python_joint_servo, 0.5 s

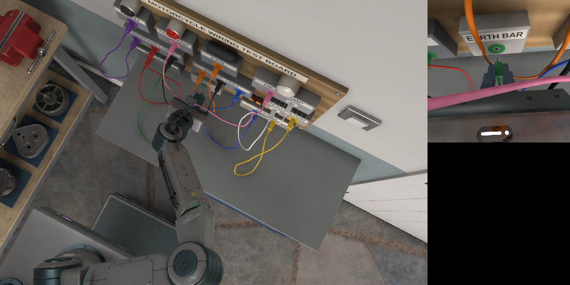R joints 59 64 70 116 -130 42 86, 669 -73 113, 74 -1 -67, -1 -100 0, 11. Torso joints 615. Base. Camera 398 -256 1335, 14 7 -99, 45 -89 0
arm.servo_j([1.035, 1.122, 1.221, 2.030, -2.271, 0.729, 1.503])
arm.gripper.move(0.011)
torso.move(0.615)
base.move(0.000, 0.000, 0.000)

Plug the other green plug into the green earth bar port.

arm.servo_j([0.981, 1.114, 1.200, 1.937, -2.198, 0.694, 1.441])
arm.gripper.move(0.000)
